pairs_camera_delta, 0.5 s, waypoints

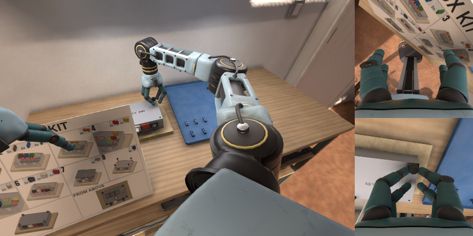R -101 -83 709, 4 75 66, 89 -32 32, 15, tips 19 -16 132, 19 16 131, -19 15 131, -19 -14 131. L -279 92 298, 0 71 71, 51 -61 61, 112, tips 19 66 131, 19 -66 131, -19 -66 131, -19 66 131. Base. Head -59 45. Camera 542, 0 -70 -71

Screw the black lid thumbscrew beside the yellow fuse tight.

R: position x=-4 y=+2 z=+0 rotation rx=-0.2 ry=+10.0 rz=+10.0 grip=-15 thumb thumb_x=+0 thumb_y=+32 thumb_z=-20 index index_x=+0 index_y=-45 index_z=-33 middle middle_x=+0 middle_y=-42 middle_z=-30 ring ring_x=+0 ring_y=+42 ring_z=-31 | L: position x=+0 y=+0 z=+0 | base forward=+0 left=+0 turn_left=+0.0
